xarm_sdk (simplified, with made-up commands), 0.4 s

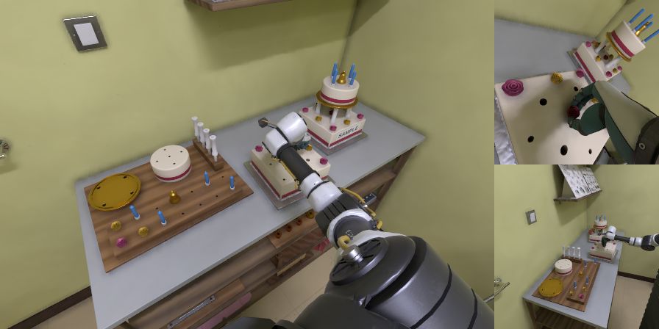R 460 -632 112, 0 0 -100, 38 -93 0, 19, tips 15 28 124, 24 63 125, 6 61 125, -10 43 56, -22 42 51. Base. Head -41 44. Camera 53 -60 717, 54 -47 -70, -66 -76 0
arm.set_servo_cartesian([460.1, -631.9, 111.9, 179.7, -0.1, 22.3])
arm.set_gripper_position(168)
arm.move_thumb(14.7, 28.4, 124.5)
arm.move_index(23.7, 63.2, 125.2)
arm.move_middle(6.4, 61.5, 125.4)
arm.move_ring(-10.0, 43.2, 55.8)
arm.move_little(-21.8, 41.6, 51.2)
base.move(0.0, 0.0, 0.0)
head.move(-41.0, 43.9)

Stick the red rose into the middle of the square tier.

arm.set_servo_cartesian([460.2, -631.8, 111.5, 179.8, -0.1, 22.3])
arm.set_gripper_position(245)
arm.move_thumb(14.7, 22.6, 124.7)
arm.move_index(23.9, 68.6, 125.7)
arm.move_middle(6.5, 68.1, 125.9)
arm.move_ring(-10.1, 43.5, 55.6)
arm.move_little(-21.2, 40.8, 52.0)
base.move(-0.1, 0.2, 0.0)
head.move(-40.9, 43.9)
